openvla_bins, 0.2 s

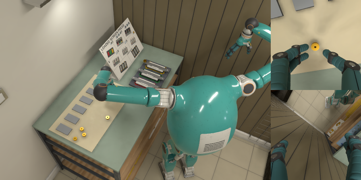R 662 -233 1595, 0 62 79, -97 18 -15, 126, tips 0 -75 146, 12 74 147, -12 74 147. L -187 28 1750, 0 62 78, 68 -57 45, 32, tips 0 25 145, 12 -24 147, -12 -24 146. Base. Camera 2262, 0 -62 -79

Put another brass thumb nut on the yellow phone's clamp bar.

128 128 128 128 128 128 255 128 128 128 128 128 128 128 128 128 131 137 135 128 128 128 65 128 128 128 128 128 128 128 128 128 128 128 128
